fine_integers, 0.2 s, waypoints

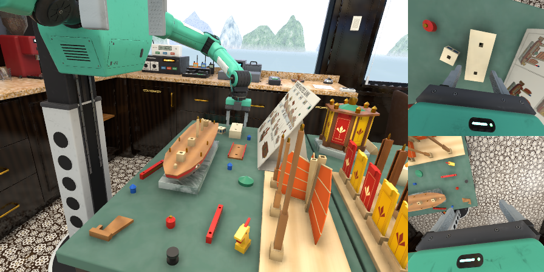R 443 -495 1220, 0 0 -100, 0 -100 0, 110. L 486 308 859, 0 0 -100, 100 2 0, 69. Base. Camera 586 -742 1200, -22 91 -36, 97 25 4
44265,-49478,121967,-31404,-7,32,11000,48615,30844,85860,-21943,-22442,-55,6900,0,0,0

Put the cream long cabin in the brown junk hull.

44262,-49482,121970,-31409,-5,16,11000,48759,31088,82260,-21888,-22484,-146,6900,15,-29,0
